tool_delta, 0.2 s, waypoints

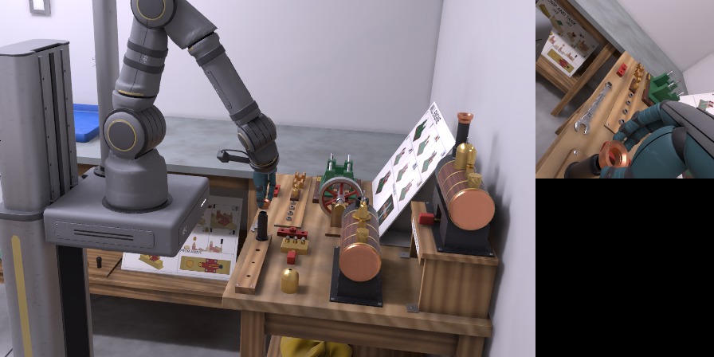R 12 523 1289, 0 100 0, 31 0 95, 26, tips 13 19 104, 20 57 105, 6 58 105. Base. Camera 636, 1 34 94, 100 -4 0

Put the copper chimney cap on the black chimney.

R501499507499496500485t501509498i499496499m499495498 B500500500
